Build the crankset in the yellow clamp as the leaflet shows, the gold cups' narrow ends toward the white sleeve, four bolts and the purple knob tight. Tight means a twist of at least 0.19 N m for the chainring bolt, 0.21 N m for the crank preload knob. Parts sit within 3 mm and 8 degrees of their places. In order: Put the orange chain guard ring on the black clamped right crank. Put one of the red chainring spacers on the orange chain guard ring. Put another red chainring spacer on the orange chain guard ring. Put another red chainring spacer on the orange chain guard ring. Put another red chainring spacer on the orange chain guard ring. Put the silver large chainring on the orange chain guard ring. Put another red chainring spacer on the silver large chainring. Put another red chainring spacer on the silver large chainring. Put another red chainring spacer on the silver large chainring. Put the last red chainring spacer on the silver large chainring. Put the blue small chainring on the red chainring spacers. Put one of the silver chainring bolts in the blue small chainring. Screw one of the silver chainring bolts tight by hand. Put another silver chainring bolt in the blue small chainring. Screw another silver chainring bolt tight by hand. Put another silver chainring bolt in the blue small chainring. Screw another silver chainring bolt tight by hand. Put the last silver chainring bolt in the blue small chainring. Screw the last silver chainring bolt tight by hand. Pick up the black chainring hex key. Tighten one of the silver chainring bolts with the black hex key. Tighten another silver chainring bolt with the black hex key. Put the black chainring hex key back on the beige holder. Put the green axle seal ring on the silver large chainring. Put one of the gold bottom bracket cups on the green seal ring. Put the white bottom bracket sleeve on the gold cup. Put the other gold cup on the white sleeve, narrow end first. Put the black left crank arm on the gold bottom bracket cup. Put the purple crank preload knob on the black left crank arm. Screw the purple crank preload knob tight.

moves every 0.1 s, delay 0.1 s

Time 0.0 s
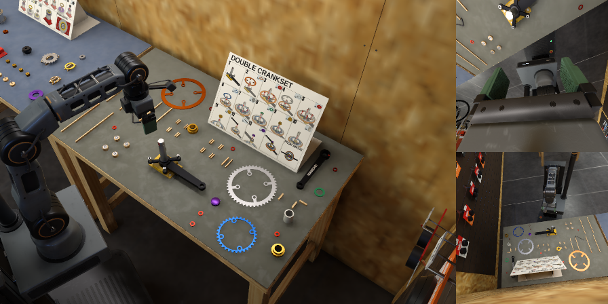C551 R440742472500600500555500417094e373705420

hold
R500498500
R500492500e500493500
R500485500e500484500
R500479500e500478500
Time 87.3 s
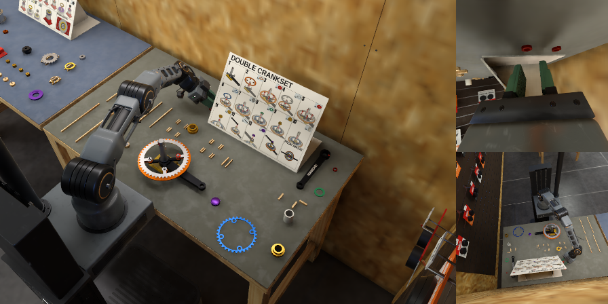C551 R488817566568573492513500599027e429742498

R501506499
R501506499
R501505500
R500505500
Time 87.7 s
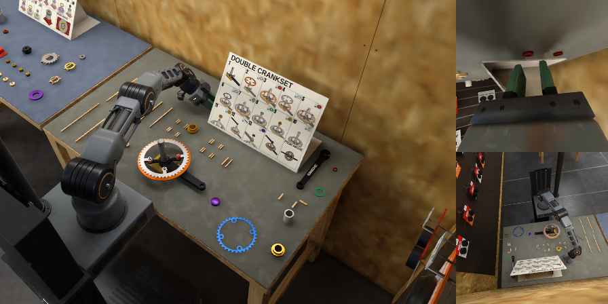C551 R488820566568573491513500599027e430745498

R500505500
R500506500
R500506500
R500505500
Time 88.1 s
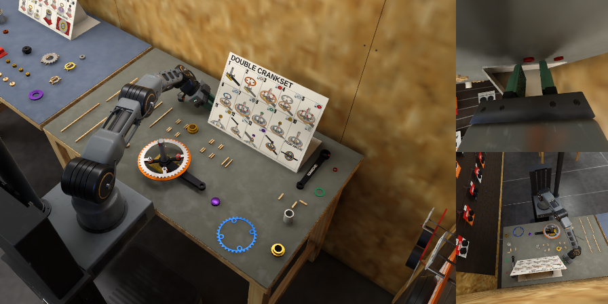C551 R488822566568573491513500599027e430747499

R500504500
R500504500
R500500500
hold
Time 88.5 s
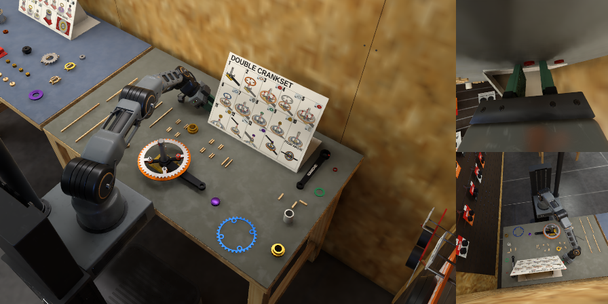C551 R488823566568573492513500599028e430748499

hold
hold
hold
hold
R500500500500500500472
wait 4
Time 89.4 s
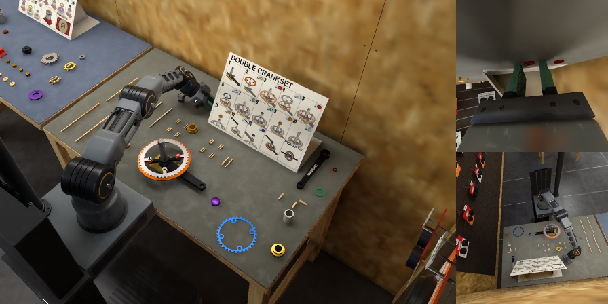C551 R488823566568573491513500599027e430747499

hold
hold
hold
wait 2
R492494498
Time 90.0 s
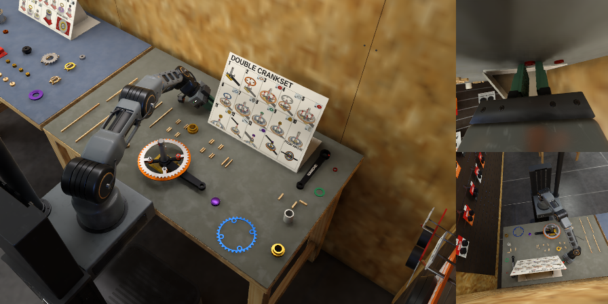C551 R488823566568573492513500599016e430747499

R481486495500501501500
R468475490500502501500
R459469484500505500500
R455469473499512500500
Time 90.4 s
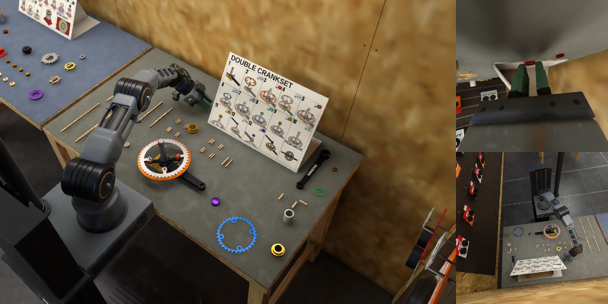C551 R479816563567573491514499599016e424731498

R457473462499519501500
R463479454499525501500
R469484449499530500500
R473489446499533500500
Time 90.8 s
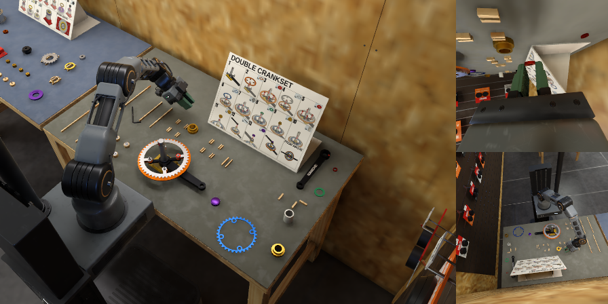C551 R464806550563573475537499593015e419719494

R476492445499534501500
R478494445500535501500
R479495446500535501500
R479495446499535501500
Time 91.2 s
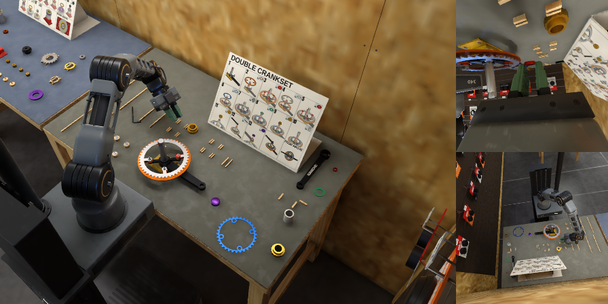C551 R453802527545573449575500566015e418709489

R480496449499533501500
R483499457499529501500
R486504467499523500500
R491509480499514500500
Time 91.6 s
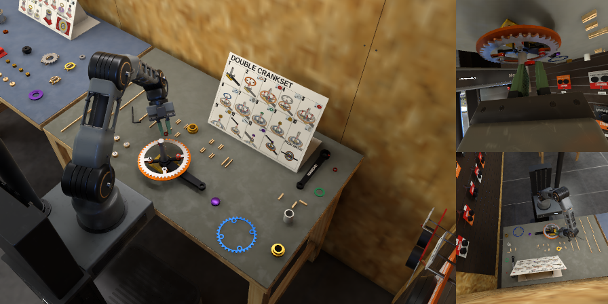C551 R445801505515573434598500522015e422701482

R496512491500506500500
R499509497500502501500
hold
hold
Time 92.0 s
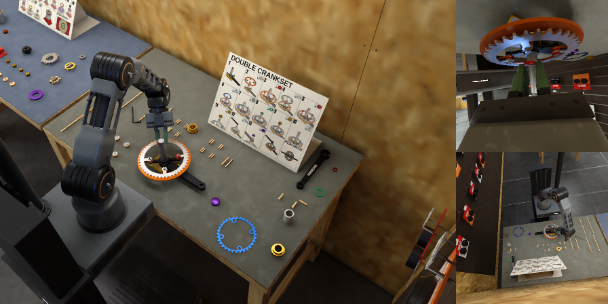C551 R443804501509573432599500513015e422702482

hold
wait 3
R500501500
R500504500
R500506500
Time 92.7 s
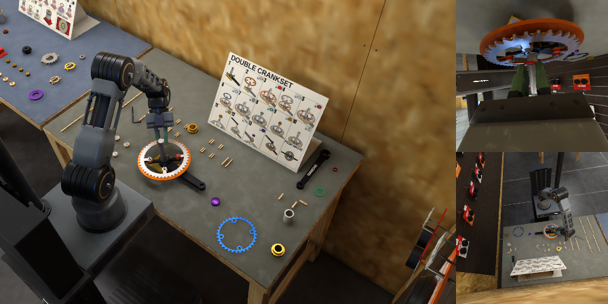C551 R443805501508573432599501513015e423703483

R500506500
R500505500
R500504500
R500504500
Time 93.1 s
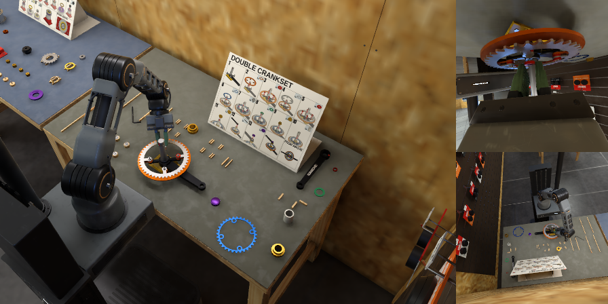C551 R443807501508573432599501513015e423704484

R500505500
R500505500
R500504500
R500503500
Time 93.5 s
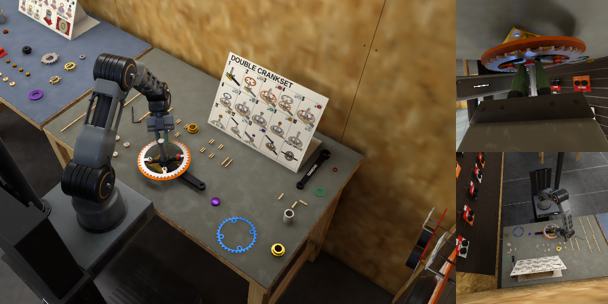C551 R443809501508573432599501513015e423705484

hold
hold
R500500500500500500510
hold
hold
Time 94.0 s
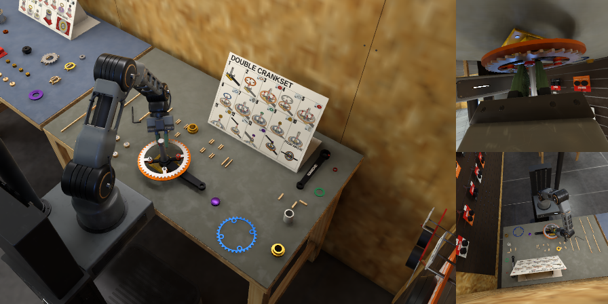C551 R443809501508573432599501513022e423705485

hold
hold
hold
R501493502500499500500
R503487506500496500500
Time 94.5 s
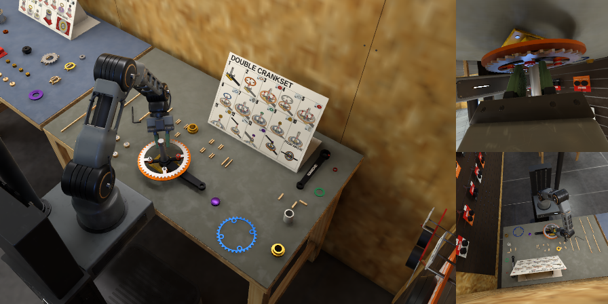C551 R443809501508573432599501513025e423705485

R508486516500488500503
R514489528500479500500
R519492538500471500500
R521495544500467499500
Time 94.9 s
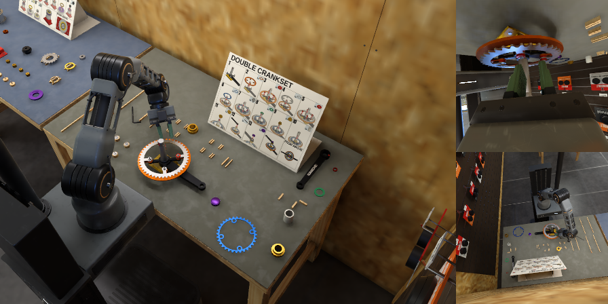C551 R447804510523573436594501534025e421705485

R522496548500465499500
R521497549500464499500
R521496549500464500500
R521496550501464500500
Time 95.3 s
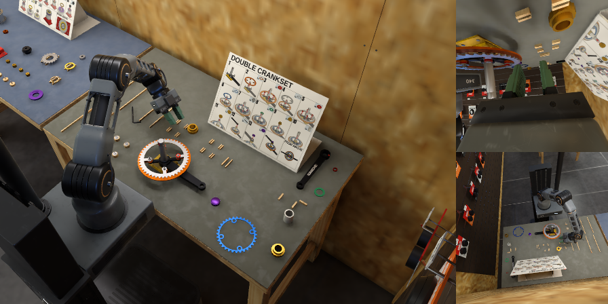C551 R456802529551573455566501576028e418709489

R521496551501464500500
R521497550501464499500
R522498550501465499500
R524501549500466500500
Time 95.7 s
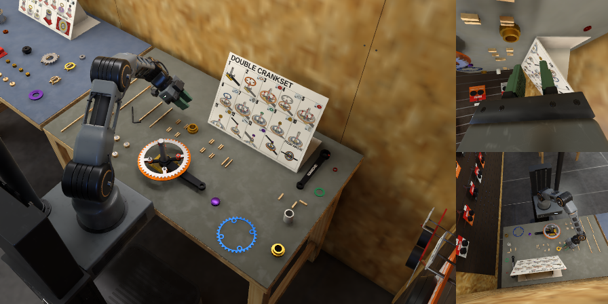C551 R465801550567573486520500598028e418712491

R528505548500467500500
R532510546501469500500
R538517540501475500500
R542523534501481500500
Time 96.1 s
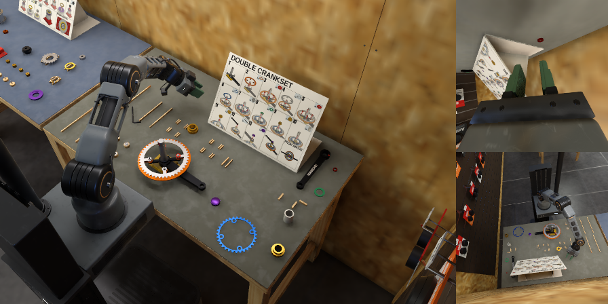C551 R476804570566573516475500597028e423718493

R542526524501488500500
R538525514
R528520507
R518514504
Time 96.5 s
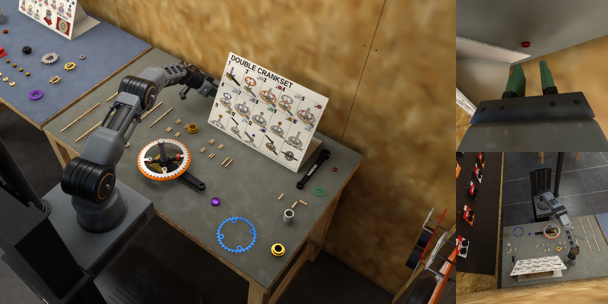C551 R494815579563573526462500593028e434739496

R509507501
R504503500
hold
hold
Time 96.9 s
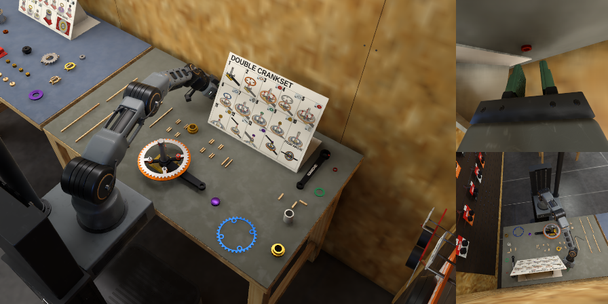C551 R496817580563573526462500592028e435742496

hold
R500501499
R501503499
R502505499499499500500
R502506500
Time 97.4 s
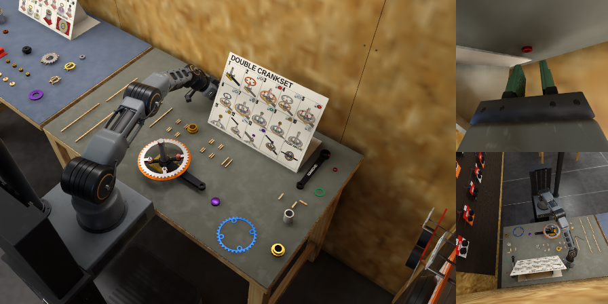C551 R496818579563573526462500592028e435743496

R501506500
R501505500
R501505500
R500505500
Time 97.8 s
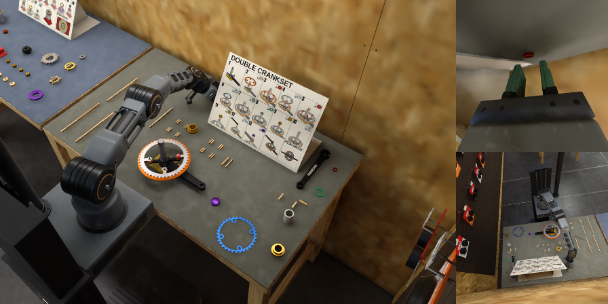C551 R497820579563573526461500592028e435745496

R500506500
R500505500
R500505500
R500505500
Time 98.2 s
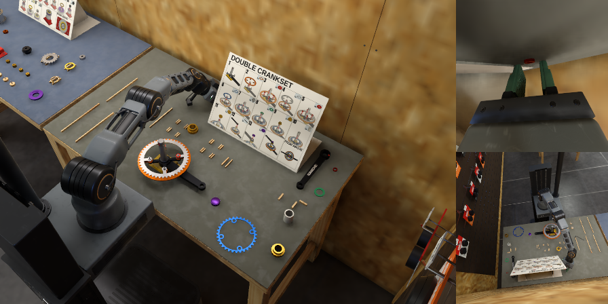C551 R497822579563573526461500592028e435747496

R500505500
hold
R500500500
hold
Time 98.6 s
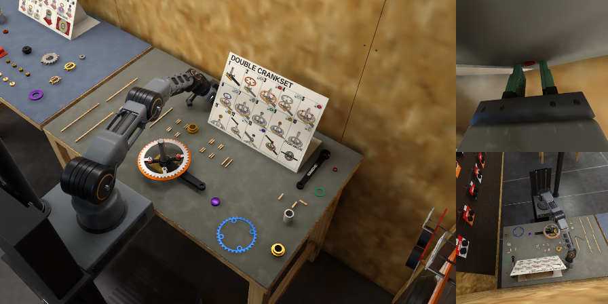C551 R497823579563573526461500592028e435748497

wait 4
R500500500500500500471
hold
hold
hold
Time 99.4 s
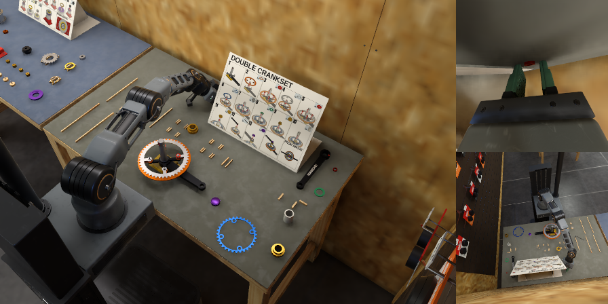C551 R497823579563573526461500592022e435748497

hold
hold
hold
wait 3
R492494498
